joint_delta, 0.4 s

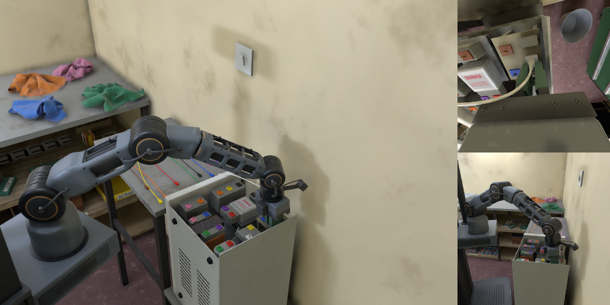R joints 48 56 62 5 56 -30, 480 -444 70, 13 -4 -99, -35 -94 -1, 9. Torso joints 533. Camera -425 -899 968, 69 47 -55, 57 -82 1

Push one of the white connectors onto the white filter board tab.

R499501494492518506515
